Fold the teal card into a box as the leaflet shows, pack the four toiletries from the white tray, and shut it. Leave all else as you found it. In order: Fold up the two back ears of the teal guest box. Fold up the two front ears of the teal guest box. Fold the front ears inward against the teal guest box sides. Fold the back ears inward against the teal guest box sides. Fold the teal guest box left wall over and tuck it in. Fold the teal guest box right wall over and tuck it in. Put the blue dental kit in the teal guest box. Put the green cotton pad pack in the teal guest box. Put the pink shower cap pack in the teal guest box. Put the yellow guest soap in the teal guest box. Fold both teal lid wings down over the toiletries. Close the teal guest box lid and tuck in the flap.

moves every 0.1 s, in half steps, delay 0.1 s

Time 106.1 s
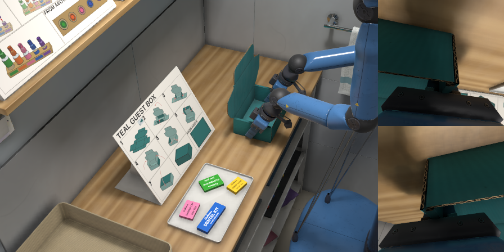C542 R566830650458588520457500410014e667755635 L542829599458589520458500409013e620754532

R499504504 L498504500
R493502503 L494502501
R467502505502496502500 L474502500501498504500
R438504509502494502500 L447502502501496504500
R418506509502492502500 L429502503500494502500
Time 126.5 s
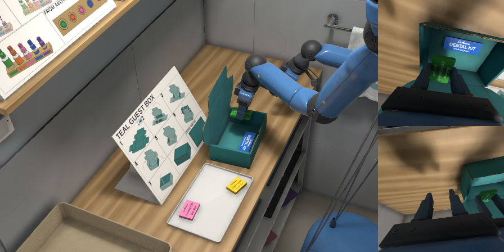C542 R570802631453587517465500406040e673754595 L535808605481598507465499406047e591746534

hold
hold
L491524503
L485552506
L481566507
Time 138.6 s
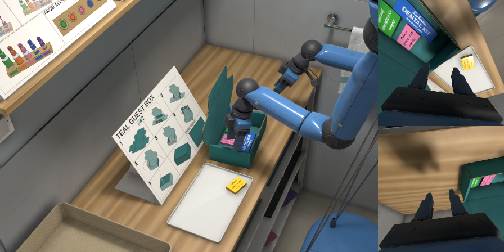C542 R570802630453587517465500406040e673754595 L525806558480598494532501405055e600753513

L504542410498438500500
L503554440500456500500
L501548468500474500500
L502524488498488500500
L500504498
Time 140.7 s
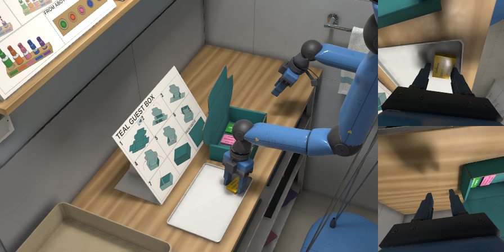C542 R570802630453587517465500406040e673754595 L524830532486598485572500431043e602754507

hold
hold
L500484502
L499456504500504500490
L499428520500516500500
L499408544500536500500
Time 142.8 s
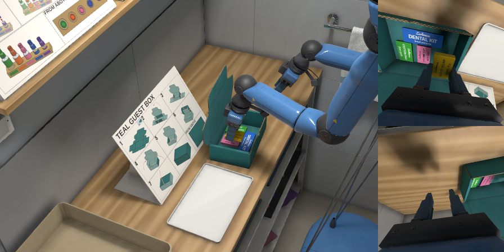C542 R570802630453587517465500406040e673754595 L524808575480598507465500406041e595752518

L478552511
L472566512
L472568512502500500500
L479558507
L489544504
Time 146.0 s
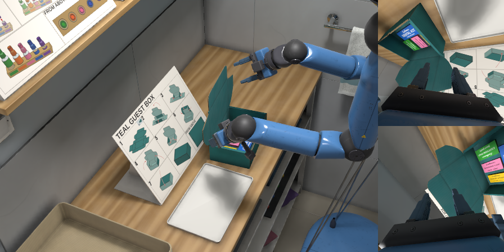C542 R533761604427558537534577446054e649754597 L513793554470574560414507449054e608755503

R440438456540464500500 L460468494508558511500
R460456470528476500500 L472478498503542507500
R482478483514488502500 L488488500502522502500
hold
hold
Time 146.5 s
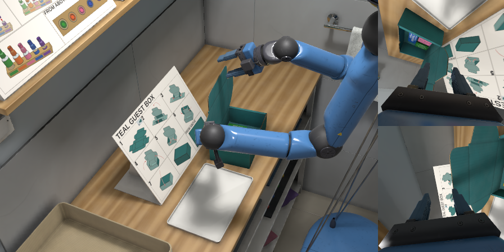C542 R518747595418547532544588483054e639752593 L504786552495566575400501492054e588751504

hold
hold
hold
R498500500 L496502499
L498502500
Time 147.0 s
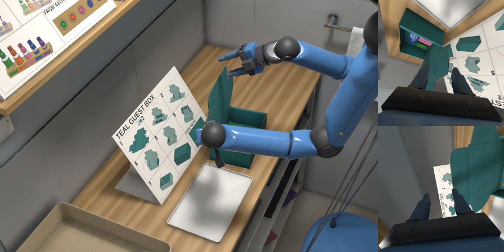C542 R519747595417546532543589483054e639752593 L505786552495567574400501492054e588751504

hold
hold
hold
R470506512500498498500
R438514523
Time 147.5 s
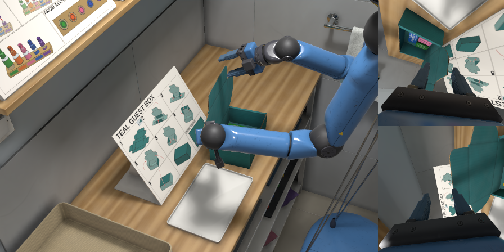C542 R519747595417546532543589484054e639752593 L505786552494567574400500492054e587751504

R434522524498498498500
R447530518
R478530509
R509524497
R528514490
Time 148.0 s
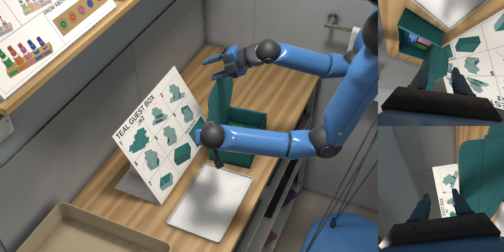C542 R506753600418548530545588483054e630749594 L504786552495567574400501492054e588751504

R532508487
R534512487499500496500
R534520487497500491500
R534532487496500487500
R534544487496500485500
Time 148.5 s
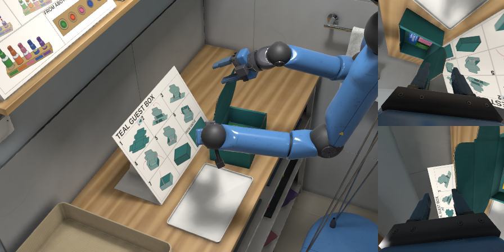C542 R515756596419550530547587483053e636751594 L505786552494566574400500492054e588751504

R530556488494500485500
R521566493495500483500
R511562496495500483500
R509560495495500483500
R509564497495500481500
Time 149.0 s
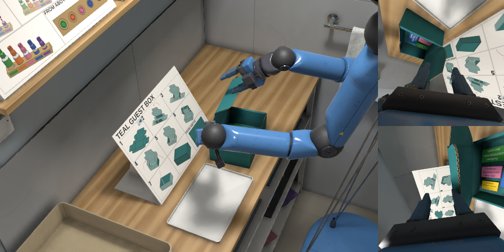C542 R522766594426561527557579479053e640752594 L505786552494567574400500492054e588751504

R504556499494500485500
R502532498
R500512498
R500486500501500504500
R498464500504500511500
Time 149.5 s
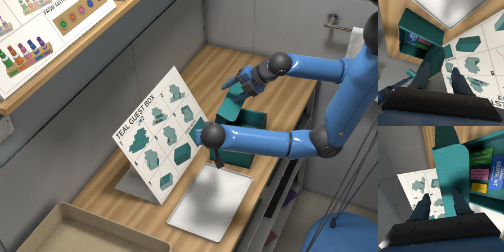C542 R523775594431568525564573477054e640752594 L505786552494567574400500492054e587751504

R490448502505500517500
R479440507507500521500
R472440510509500522500
R477444515507500519500
R524456530
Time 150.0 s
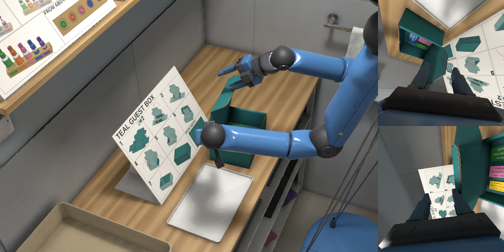C542 R518760595421553529550584482054e640752594 L504786552495567574400501492054e588751504

R576472548496500499500
R592488561479500491500
R580500569462500486500
R556516569442498483500
R534528568426498480500
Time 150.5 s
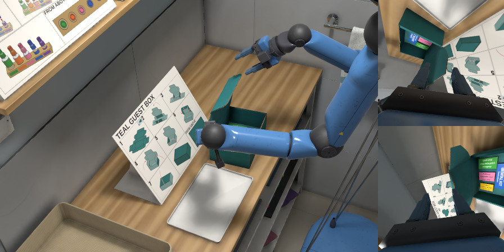C542 R537756610424562517554577465054e652754598 L505786552494566575400500492054e587751504

R524530568419498477500
R523528570415498477500
R522530568419498477500
R518536566424496478500
R502554553444496481500
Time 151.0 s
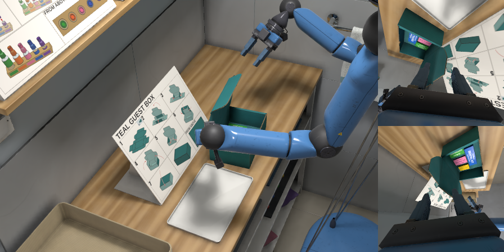C542 R543764627436570468565527429054e644753608 L504786552495567574400501492054e587751504

R478580535472494486500
R465588517492494489500
R467578507501496492500
R477552503505498497500
R490522500
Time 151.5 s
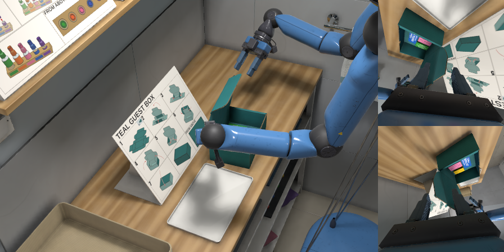C542 R537785636447566447570498429054e633748620 L504786552495567574400501492054e588751504

R500504500504500501500
R502498500
hold
hold
R484512485500490500500 L497510518500510500500
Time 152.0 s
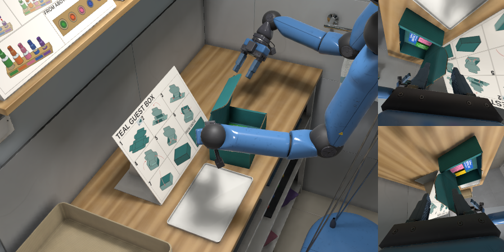C542 R537786636447567448570500429054e632748620 L505786552494567574400500492054e588751504

R472524473500480500500 L495522534498520502500
R468526471500476500500 L494524538498522502500
R471524475500480498500 L495522532500520500500
R482514483500488500500 L499512520500512500500
L501502504500504500500
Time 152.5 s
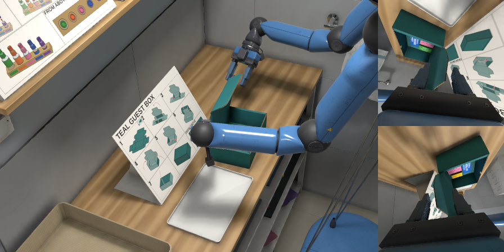C542 R530791630456567440581499441054e623743623 L504791560506567574400500507054e580748506

hold
hold
hold
hold
R498500500500500498460 L498500502500500500460
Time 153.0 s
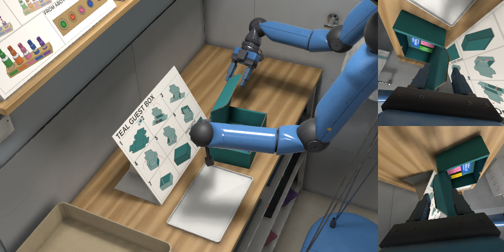C542 R530792630457567439581500442054e622742623 L504791560507567574400500509054e579748507

R500500500500500498460 L498500500500500500460
R502498500500500500460 L500500500500500500460
R502498500
R502498500500500500460 L502498500500500500460
R500500500500500500463 L502498500500500500469
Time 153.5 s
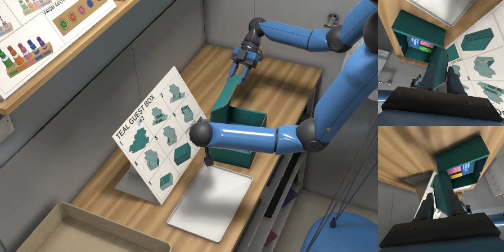C542 R530792630457567439581499442030e622742623 L504791560507567574400500509024e579748507

L500500500
hold
hold
hold
R502500498500504500500 L502500498500494500500
R507500495500514500500 L509500497500484500500
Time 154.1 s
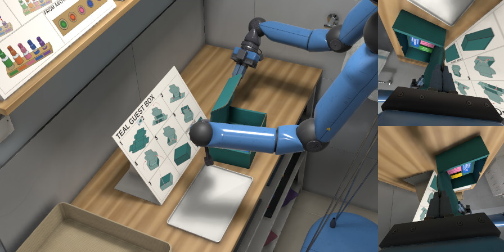C542 R530792630458567439582499442006e622742623 L504791560507567574400500510006e579748507

R511500492502528500500 L514500498500472500500
R514500488502542500500 L518502501500460500500
R517500482500552500500 L524502504498448500500
R516500476500558500500 L527502506498440500500
R512502474500564500500 L526502512500436500500
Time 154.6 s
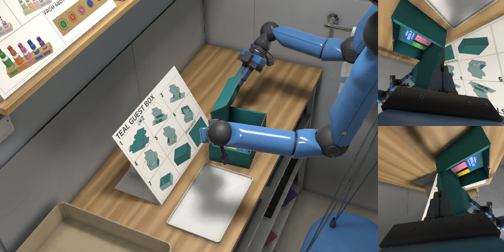C542 R533792628441568455561500420006e636750613 L507791560485567572402500479006e595753505

R508502473500568500500 L524502516500434500500
R504500472500566500500 L522502518500434500500
R500500474500560502500 L517502519500438502500
R500502476500556502500 L515502519502444502500
R500502476501554504500 L515504519503446505500
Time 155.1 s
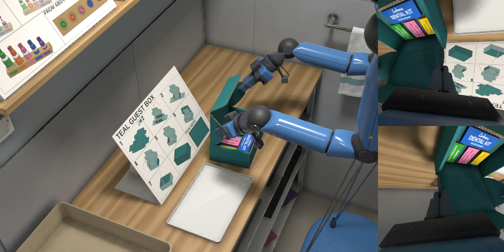C542 R535792621427568497505500400006e655754601 L514791563446568550432499427006e617755500

R502504476503552509500 L515506519505448507500
R508508477503546517500 L520510513508456513500
R514514478505536523500 L525516508511464520500
R519518481506524529500 L526520502514476526500
R523522485507512531500 L527524498514488528500
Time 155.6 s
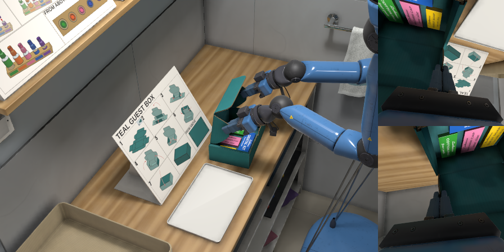C542 R537793616426560529463500407006e661755599 L518793566424560526467500406006e620754495

R524526488509504532500 L525528496514496528500
R522528489510500530500 L523530493512500530500
R520530491510498528500 L521532495512500528500
R517528493508498526500 L519530497512502526500
R513526494507500523500 L515528496508502524500
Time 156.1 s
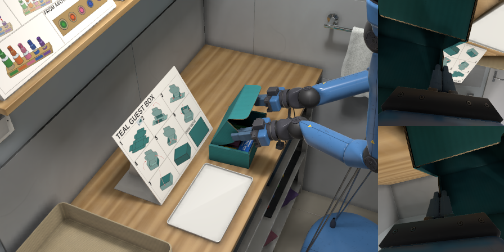C542 R543800612414531540457495410006e668754600 L525800565408531525475505403006e622753489

R509524495507500521500 L510524498507502519500
R507518495505500517500 L508520499508500515500
R505514497504498513500 L506516501506500513500
R502508498503498509500
hold
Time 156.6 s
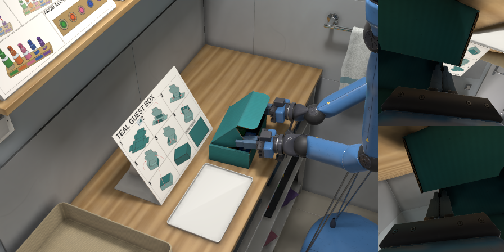C542 R546805611410514541458493410006e665755600 L528805564405512528473507404006e620754492

L500500500500500500500
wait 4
L502500500
L502498500
hold
hold
R502500500500502500540
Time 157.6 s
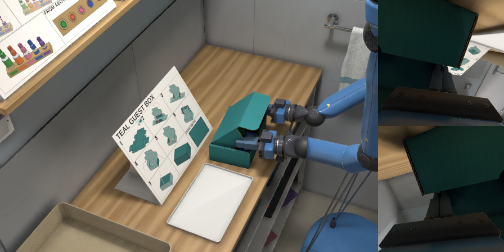C542 R546806611409511540459493409006e664755600 L528806564405511528473507404005e619754492

R504500501500502500540
R504500501500502500540
R510500504500502498540
R532498503500508484540
R554498502501512468540
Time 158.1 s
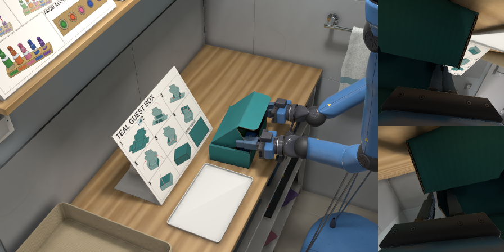C542 R547806611410512542457493410032e665755600 L528805564405511528473507404005e619754492

R564494508500508460540
R562488520499500455540 L502500500
R557484523497494455540
R537482522495486467540
R515484523495480479540
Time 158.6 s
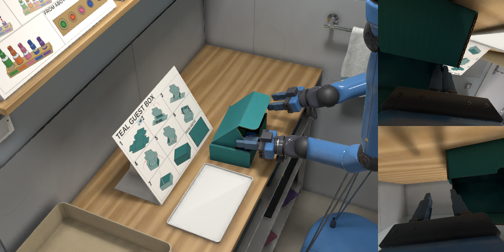C542 R564803615422546543456510411053e683752603 L529805564405510528473507404005e619754492

R502482525494478485532
R500482526494478487500
R500482526494480489500
R500482524494480489500
R500480524494476487500
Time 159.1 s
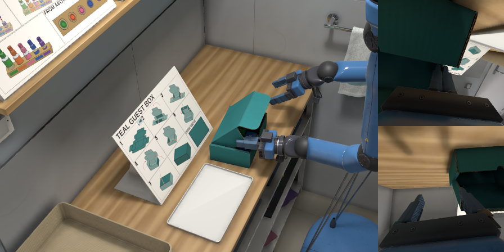C542 R565798622423559524476508403092e688750595 L529805564405510528473507404005e619754492

R500474524497468483500
R498466526497460477500
R496460526498456475500
R485456506514450474500
R471452475537442471500
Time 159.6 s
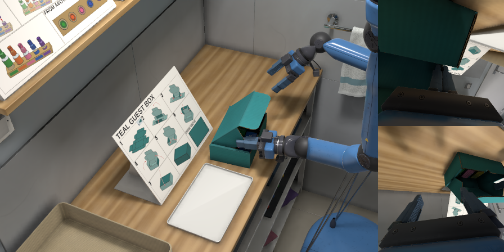C542 R565789629431573498511508401092e676753590 L529805564405510528473507404005e619754492

R461450453551436469500
R456450447555436470500
R454450444557436470500
R452452442555438472500
R453468436544448474500
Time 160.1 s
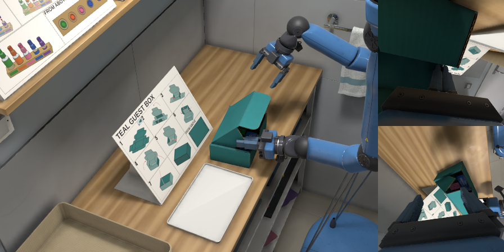C542 R554775616455589504569538438092e655755600 L529805564405510528473507404005e619754492

R452492428530460474500
R452520418512474474500
R453542410498490473500
R460548417493498477500
R470540435493500483500
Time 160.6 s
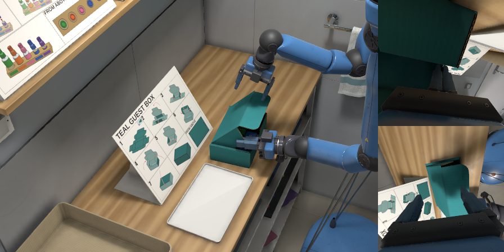C542 R541779594476597510590525466092e631750597 L529805564405510528473507404005e619754492

R482524461493500491500
R494508485496500497500
hold
hold
R501504506498500500500 L502500502500502500535
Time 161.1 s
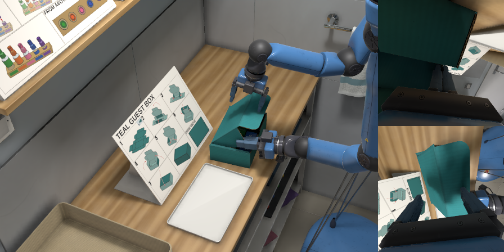C542 R538783587483598507592519465092e624747594 L529805564405510528473507404005e619754492

R502510510498502498500 L503500505
R501514506499502496500 L502500500500502500500
R500516502499500496500 L505500495498500498500
R500512502 L521498483487488490500
R502508502500500498500 L537498469476476482500
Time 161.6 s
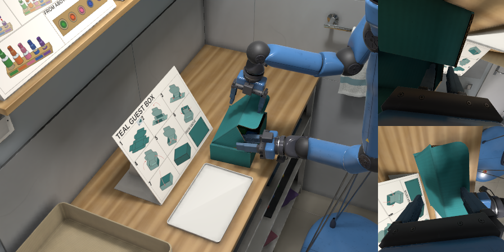C542 R538786589485599505592516465092e624747594 L530805563405512528473506404037e620754491

R502506500 L547500457468470473500
R502506500 L545504446465468464500
R500506500498500500500 L515510442477478452500
R500506500 L482512447496492445500
R500506500500500498500 L457508477510510459500
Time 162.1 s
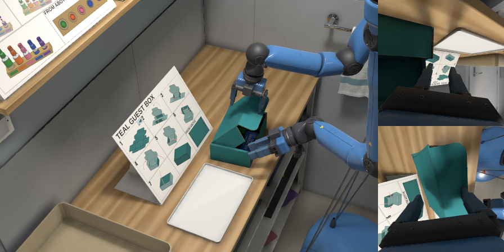C542 R538788589487599505592514464092e623747595 L538807550412548500493487401040e621752483

R500506498 L448506508519526479500
R500506498 L449504527522532491500
R500506500 L453502531521532497500
R500506500498500500500 L457502530518530501500
R500506500 L464508525514524500500
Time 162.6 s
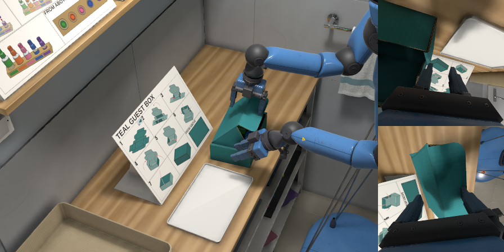C542 R538789588488599505592513464092e623747595 L524808554425559529468506405040e630752488

R500506500500500498500 L473514518510518500500
R500506500 L486522510506510501500
R500504500 L495524505
L500516502
hold
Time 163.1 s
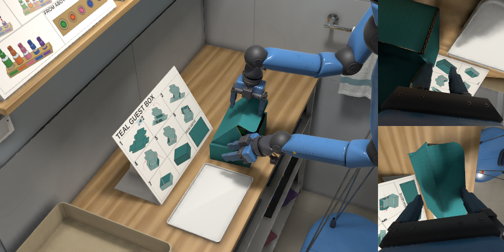C542 R538791588489599504593512464092e623746595 L519811557428555542458513410040e626753494

R498502502
hold
R498504502
R495512503498500498500
R493522503499500496500
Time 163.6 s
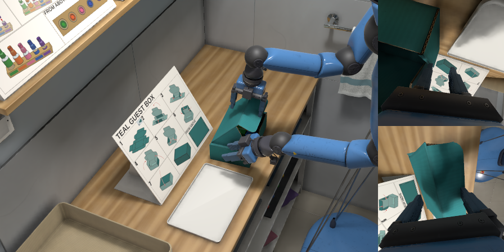C542 R538791588489599504593512464092e623746595 L519812557427554542458513410040e626753494

R491528503499500494500
R491530505497500493500
R489528504497500493500
R489526504499500496500
R489526504498500498500
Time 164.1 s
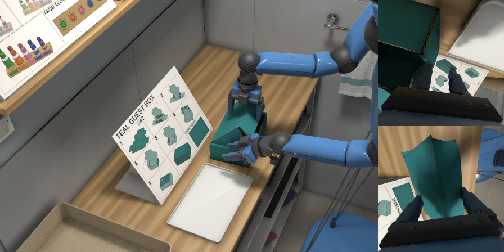C542 R537798589495600502593505464093e619744595 L519812557427554542458513410040e626753494

R489526504498500498500
R491524505499500496500
R493526503
R498528502500500498500
R500528498
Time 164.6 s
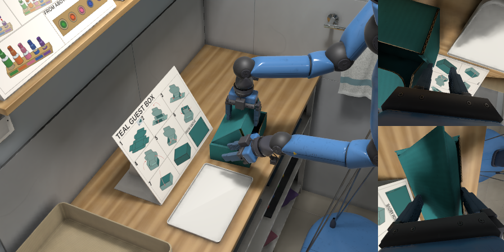C542 R535805590499600500593501464093e615742596 L519812557427554542458513410040e626753494

R507528497502500502497
R507526497503500507509
R509524497501500508500
R510520498501500506500
R517514495
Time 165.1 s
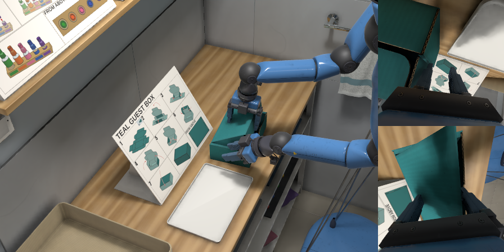C542 R535808589491600503593509464091e620745595 L519812557427554542458513410040e626753494

R524508492497500493500
R532498489496500489500
R539490486496498487500
R545488481496498485500
R547490481494498487500
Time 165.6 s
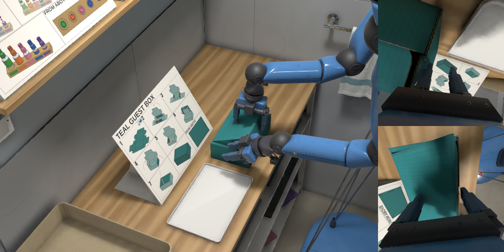C542 R541808587493600503593508464093e625747595 L519812558428555542458513410041e626753494

R534502487496500487500
R519518493496500487500
R509528495
R507532497497498491500
R504530499497500491500
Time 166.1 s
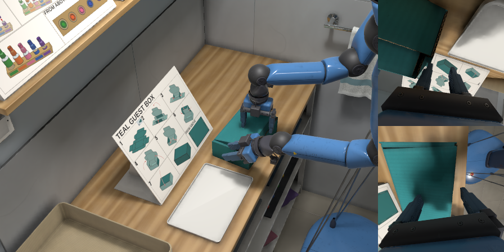C542 R549810584501600499593499464092e627748595 L519812558428555542457513410041e626753494

R502526500
R500516500499500496500
R500510500
hold
hold
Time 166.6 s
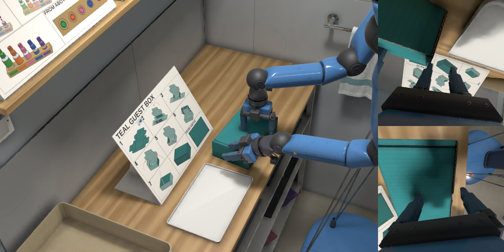C542 R549813584503600498593496464092e625747595 L519811558428554542458513410041e626753494

R497478508503500509500 L507486483494500497540
R495450517507504519500 L516462464491498493540
R503440531506518525500 L534454438479496477540
R516450543500532526500 L557466418468496459540
R528468557494550527500 L563476417464496456538
